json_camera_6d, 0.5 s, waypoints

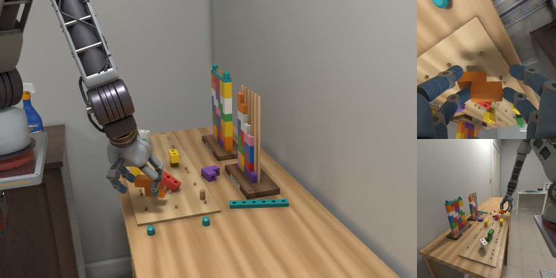R -160 106 1076, 14 71 69, -97 -5 25, 61, tips 19 -38 147, 18 38 146, -18 30 148, -18 -30 148. Camera 1386, -4 -94 -35
{"arm": {"position": [-0.160, 0.106, 1.076], "rotation": [-0.216, 0.698, -0.683, -0.967, -0.055, 0.250], "gripper": 0.061, "thumb": [0.019, -0.038, 0.147], "index": [0.018, 0.038, 0.146], "middle": [-0.018, 0.030, 0.148], "ring": [-0.018, -0.030, 0.148]}}

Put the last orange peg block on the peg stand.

{"arm": {"position": [-0.159, 0.118, 1.081], "rotation": [-0.222, 0.669, -0.709, -0.967, -0.055, 0.250], "gripper": 0.061, "thumb": [0.018, -0.038, 0.147], "index": [0.018, 0.039, 0.146], "middle": [-0.018, 0.018, 0.146], "ring": [-0.018, -0.018, 0.146]}}
